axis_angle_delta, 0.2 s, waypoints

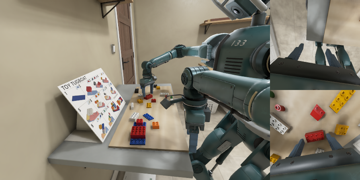R 437 -370 46, 1 0 -100, 67 74 0, 76. L 301 193 92, 0 1 -100, -21 -98 -1, 76. Base. Camera 437 571 401, 9 -94 -32, -99 -7 -7

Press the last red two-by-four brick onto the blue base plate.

right position: -0.1 0.0 -1.3; rotation: 0.13 0.11 0.98 0.2
left position: 0.0 0.0 0.0; rotation: 0.23 -0.94 0.26 0.1
